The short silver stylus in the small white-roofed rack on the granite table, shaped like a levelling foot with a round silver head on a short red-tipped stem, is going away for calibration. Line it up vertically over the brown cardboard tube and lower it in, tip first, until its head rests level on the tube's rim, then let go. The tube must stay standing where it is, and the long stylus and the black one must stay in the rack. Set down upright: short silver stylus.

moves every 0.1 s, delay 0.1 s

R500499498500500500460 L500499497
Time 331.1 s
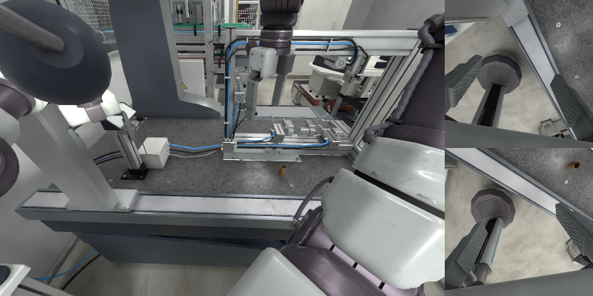C538 R528550354500600500573500568104e567481305 L421575346500600500573500568104e430528276

R498503498501499503460
R493508498502498508460 L501500497
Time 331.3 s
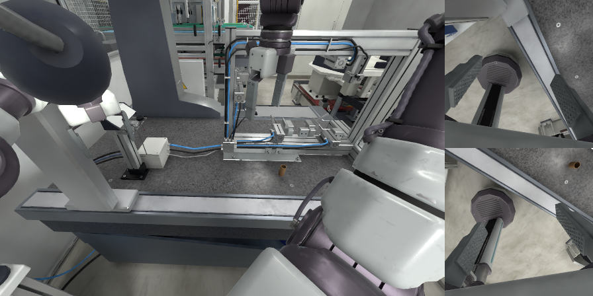C538 R528550354500600500573500568101e567481305 L421575346500600500573500568104e430528276

R490514498502496513460
R488517498502495516460
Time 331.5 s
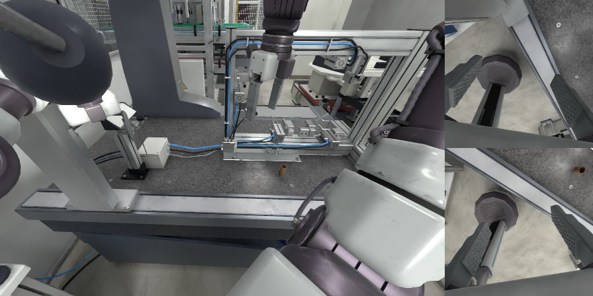C538 R526553354493600501571504570085e572483306 L421575346500600500573500568104e430529276

R486520497503495518460e543535509
R483521496503495519464e542540508
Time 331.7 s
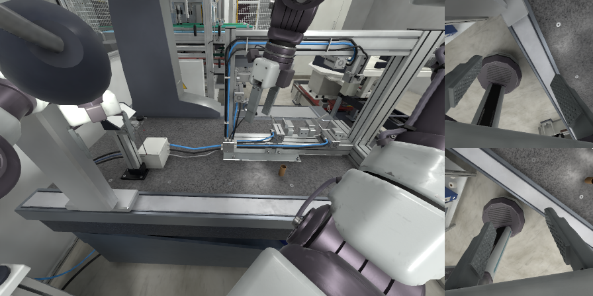C538 R523557354481598502568512573067e581490308 L421575346500600500573500568104e430529276

R481522495503495519500
R481522496503495519500
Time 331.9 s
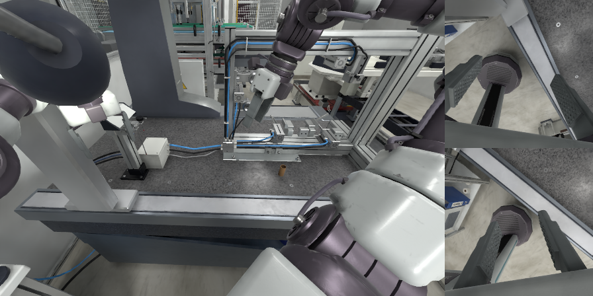C538 R519562354467594503563519575049e590498310 L421575346500600500573500568104e429529276

R479523497503495519500
R477523499503495518500
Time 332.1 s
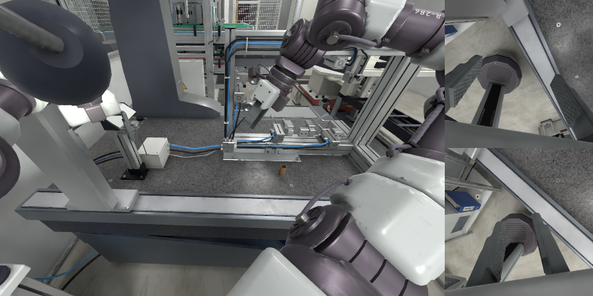C538 R516567353454589504557526578036e598510313 L421575346500600500573500568104e429529276

R471522500503494517500
R466520502503494516500
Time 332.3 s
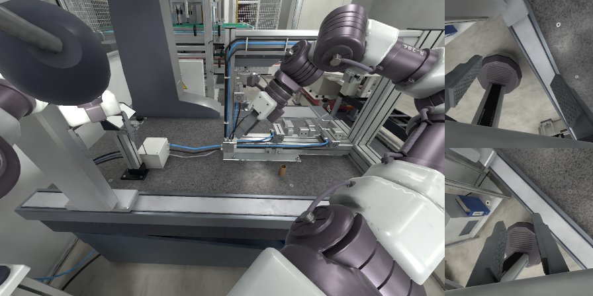C538 R510572353443582504550531581036e602524318 L421575346500600500573500568104e429529276

R461519504503494515500
R458517507502493514500e486542526
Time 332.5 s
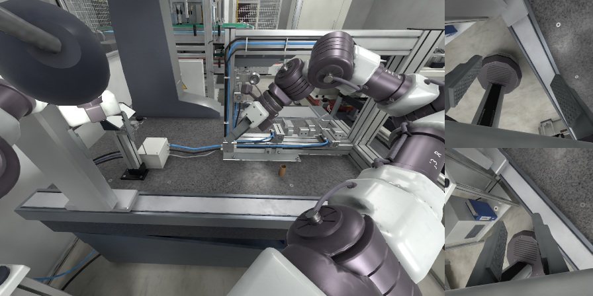C538 R502576354434575502542535583036e603536322 L421575346500600500573500568104e429529276

R456515510502493511500
R455512513502493509500
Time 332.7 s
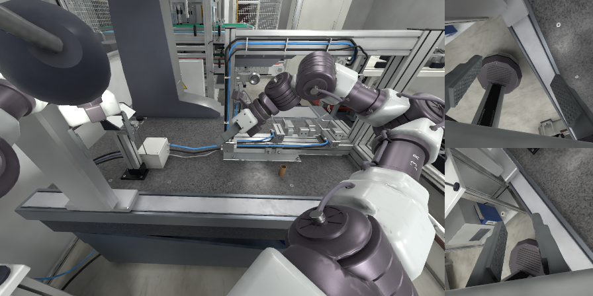C538 R494580356427568499534538586036e601544328 L421575346500600500573500568104e429529276

R455509515502493507500
R454504515503493504500e445538536
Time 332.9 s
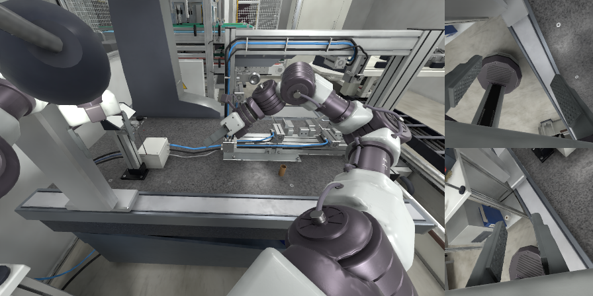C538 R482583360422563495526539589036e588562340 L421575346500600500573500568104e429529276

R452500515503493501500e443516532
R451497516504493499500e443497529
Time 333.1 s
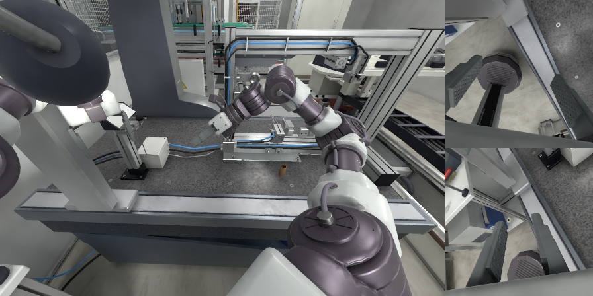C538 R474583363422562493521538590036e582565343 L421575346500600500573500568104e429528275

R451496518504493497500e443487524
R453495519505493496500e445476520
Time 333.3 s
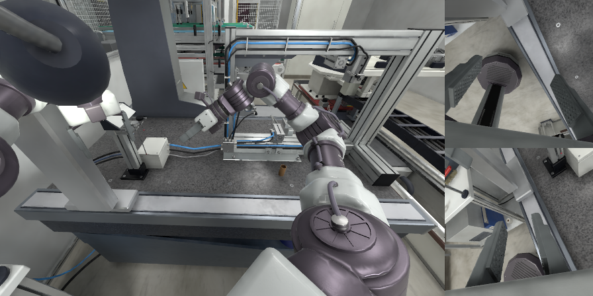C538 R463583366423563489516535592036e570565349 L421575346500600500573500568104e430528276

R453495521506494496500e446471515
R454495521506495495500e446465510
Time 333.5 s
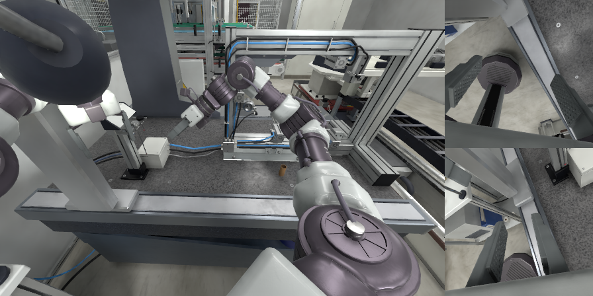C538 R453582371425565487512532594036e558560354 L421575346500600500573500568104e430528275

R454496521507495495500e444462505
R456496521508496495500e444464500
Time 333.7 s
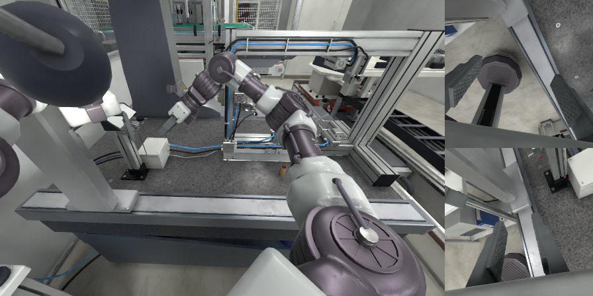C538 R443582375428568486509528596036e547554356 L421575346500600500573500568104e430528275

R458497521509497495500e442468495
R460498521510497495500
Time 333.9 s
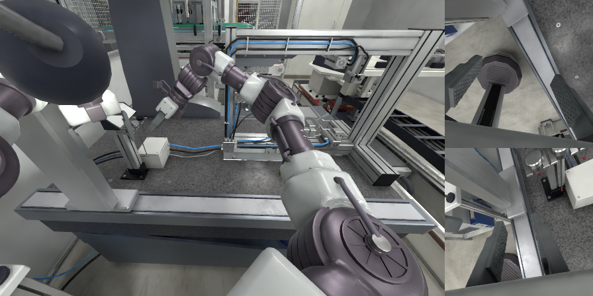C538 R434581379431572488506522597036e536546356 L421575346500600500573500568104e430528275

R462499520511498495500
R464500518511499496500
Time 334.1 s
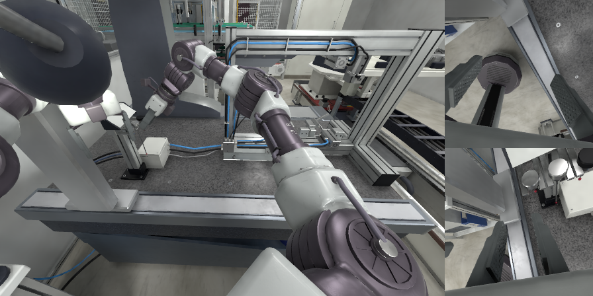C538 R425581384434575491504515599036e523539354 L421575346500600500573500568104e430528276

R469501515510499497500
R475501513509499497500
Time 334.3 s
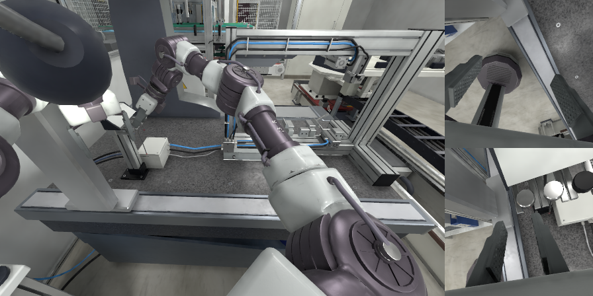C538 R416581388437578497502506600036e505534348 L422575346500600500573500568104e430528276

R485500509507500498500
R494498503
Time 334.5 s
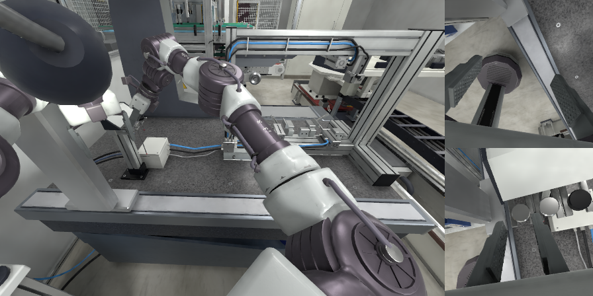C538 R413581390439579499501502600036e500532345 L422575346500600500573500568104e431528276

hold
hold
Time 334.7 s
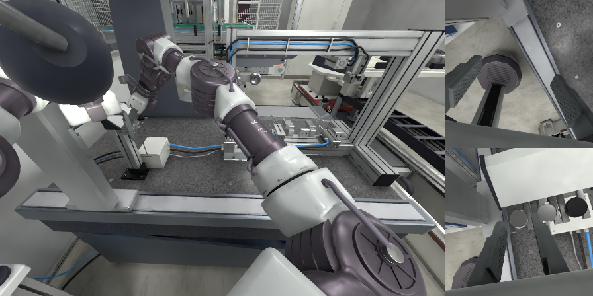C538 R412581391439579501502500600036e496531344 L422575346500600500573500568104e431528276

hold
hold
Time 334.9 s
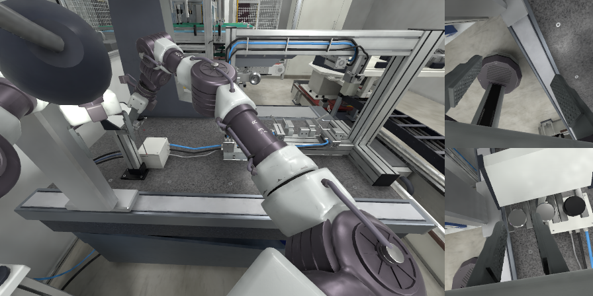C538 R412581392439579501502500600036e496531343 L422575346500600500573500568104e430528276

R496507495500501500500
R492514494
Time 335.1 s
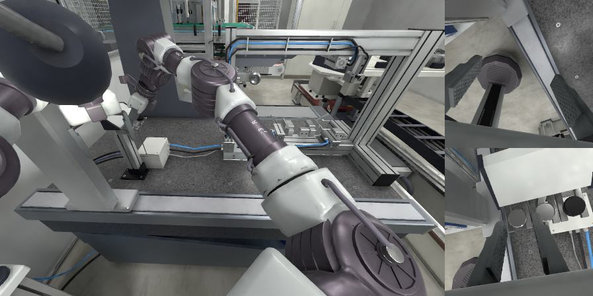C538 R412581392438579501502500600036e496532343 L422575346500600500573500568104e430528276

R491517494
R492513496
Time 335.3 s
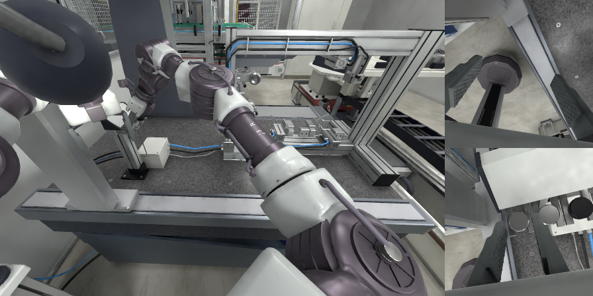C538 R409585391439579502503500600036e495533344 L421575346500600500573500568104e430528276

R493511496
R494508496
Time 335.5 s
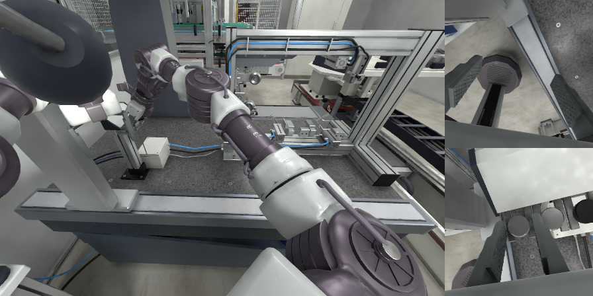C538 R408588391439579501503500600036e493535343 L422575346500600500573500568104e430528276

R498505496
R500501496
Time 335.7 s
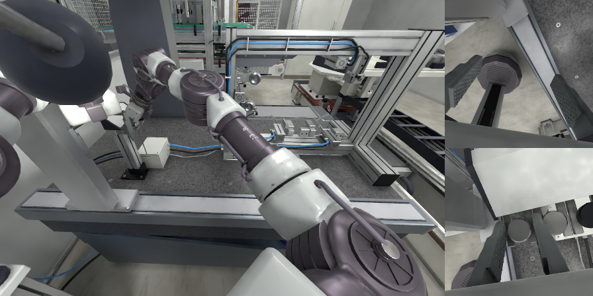C538 R406590391439579501503500600036e491536342 L422575346500600500573500568104e431528276

hold
hold
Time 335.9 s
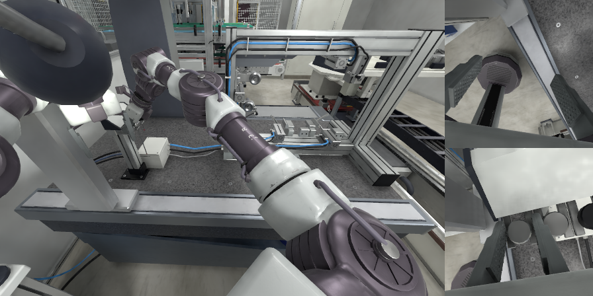C538 R406590391439579501503500600036e490537341 L422575346500600500573500568104e431528276

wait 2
R502500496500501500464
hold
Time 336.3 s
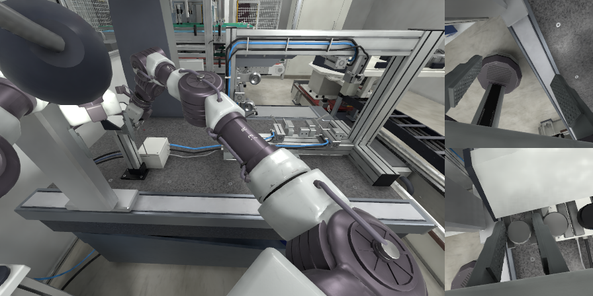C538 R406590391439579502503500600036e490537341 L422575346500600500573500568104e431528276

hold
hold
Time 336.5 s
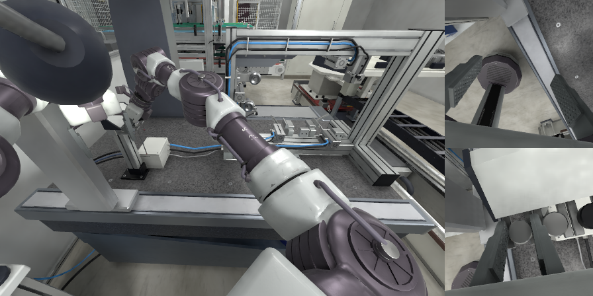C538 R406590391439579502504500600031e490537342 L422575346500600500573500568104e431528276

hold
hold
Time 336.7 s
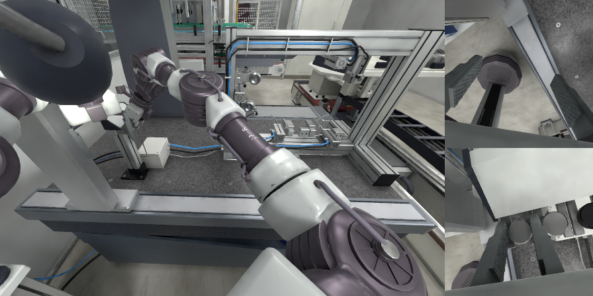C538 R406590391439579502504500600030e490537342 L422575346500600500573500568104e431528276

hold
hold
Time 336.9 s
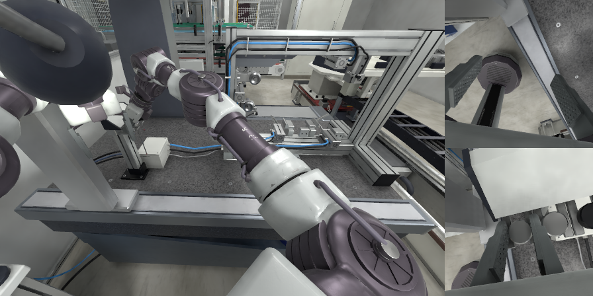C538 R406590391439579502504500600030e490537342 L422575346500600500573500568104e431528276

hold
R507492495
R514485495
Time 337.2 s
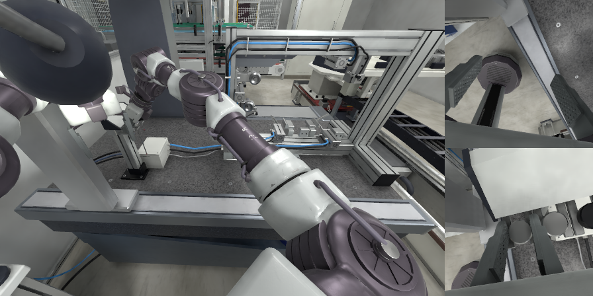C538 R406590391439579502504500600030e490537342 L422575346500600500573500568104e431528276

R527483495500502500500
R540487495500504500500e557504526
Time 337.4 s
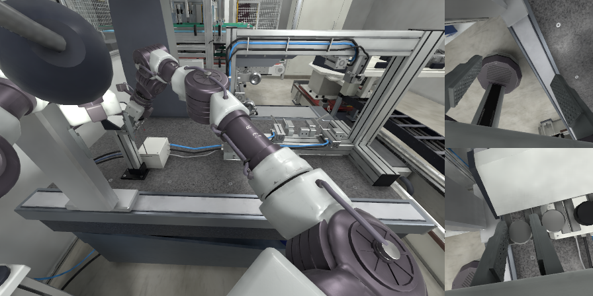C538 R408587391439579502504500600030e494535343 L422575346500600500573500568104e431528276

R550493497500505500500
R554499497500505500500
